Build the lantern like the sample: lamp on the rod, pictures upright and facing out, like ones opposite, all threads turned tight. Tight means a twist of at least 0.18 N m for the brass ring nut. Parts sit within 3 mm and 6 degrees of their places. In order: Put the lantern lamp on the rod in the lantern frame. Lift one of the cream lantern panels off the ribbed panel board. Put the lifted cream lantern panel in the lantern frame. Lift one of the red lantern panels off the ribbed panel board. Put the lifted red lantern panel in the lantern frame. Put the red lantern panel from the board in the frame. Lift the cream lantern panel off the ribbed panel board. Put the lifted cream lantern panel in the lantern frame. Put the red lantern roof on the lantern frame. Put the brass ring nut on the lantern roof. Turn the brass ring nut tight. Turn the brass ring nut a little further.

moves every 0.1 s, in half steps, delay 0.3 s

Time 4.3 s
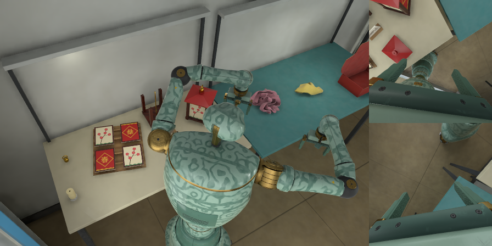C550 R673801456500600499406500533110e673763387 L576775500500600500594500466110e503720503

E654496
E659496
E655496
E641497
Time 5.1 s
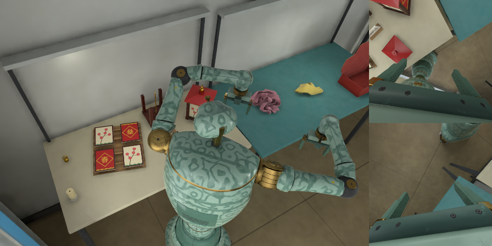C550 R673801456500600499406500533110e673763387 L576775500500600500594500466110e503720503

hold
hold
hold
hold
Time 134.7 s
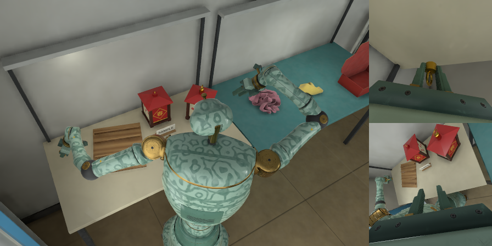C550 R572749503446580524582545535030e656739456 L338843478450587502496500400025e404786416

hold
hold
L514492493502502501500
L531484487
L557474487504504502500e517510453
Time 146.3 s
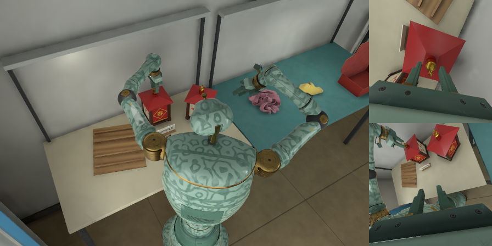C550 R573749503446580525582545535030e656739456 L466801565500600500445500584042e438754498

L501496498500378500500e503474499
L501498498500378500500
L501498498500378500500
L500498500499380502500
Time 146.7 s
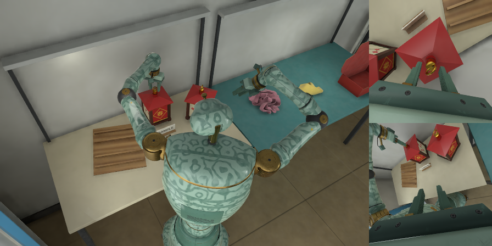C550 R573749503446580524582545535030e656739456 L466800565501600500401501510042e438750498

L500498500499380502500e504476500
L500500500502378501500
L499498497502378501500
L499498497500378500500
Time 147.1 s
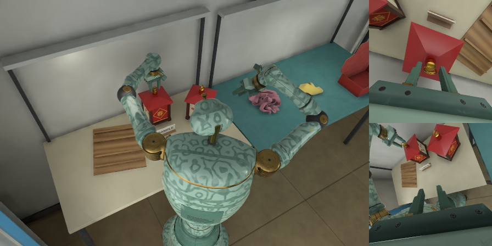C550 R572749503446580524582545535030e656739456 L466800565501600500423500437042e438747498

L500498500500378500500e510474498
L500500500500378500500e507482499
L501498498500378500500e500500500
L499500497500378500500
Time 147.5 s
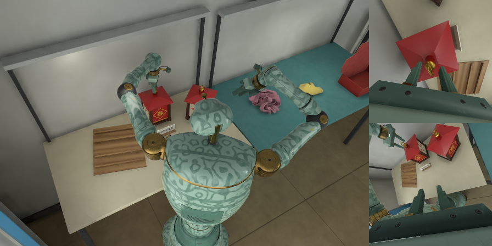C550 R572749503446580524582545535030e656739456 L466800565501600500513500401042e440741497

L498500499500378500500e500500500
L500498500500378500500e500502500
L501498498500378500500
L501498498500380500500e498502499
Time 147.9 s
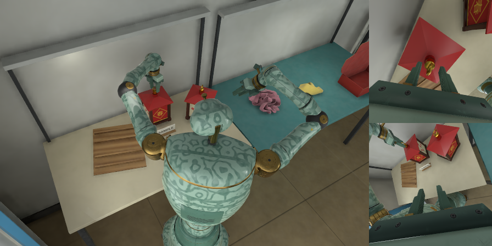C550 R573749503446580524582545535030e656739456 L466800565500600500579500439042e440740497

L501498498500378500500
L498502499500376500500e500500500
L500498500502378501500e498506504
L501500498500378500500
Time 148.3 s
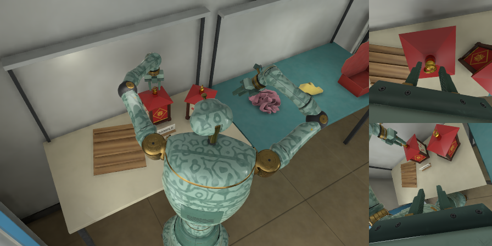C550 R573749503446580524582545535030e656739456 L466800565500600500597500523042e440740497

L501500498500378500500e500500500
L500498500502384501500
L500498500502406501500
L501496498500428500500
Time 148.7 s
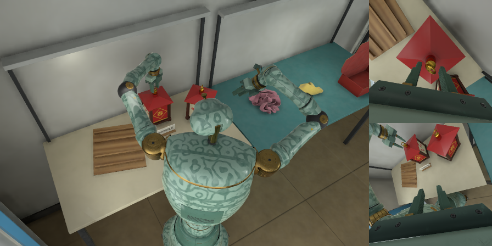C550 R572749503446580524582545535030e656739456 L466800565501600500532500595042e440740497

L501498498500442500500
L501500498500446500500e515472500
L501500498500460500500e522464500
hold
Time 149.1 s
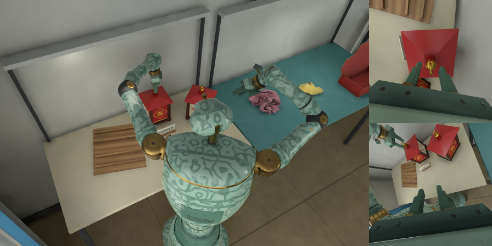C550 R573749503446580525582545535030e656739456 L466800565500600500468500595042e441738497

L500498500500496500500
hold
hold
L498498499
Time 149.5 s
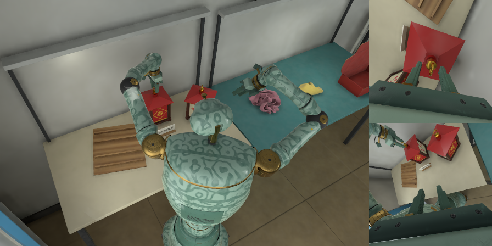C550 R573749503446580524582545535030e656739456 L467800565500600500447500585042e444734497

L496498498500500500460
L496500498500500500460
L496500498500500500460
hold
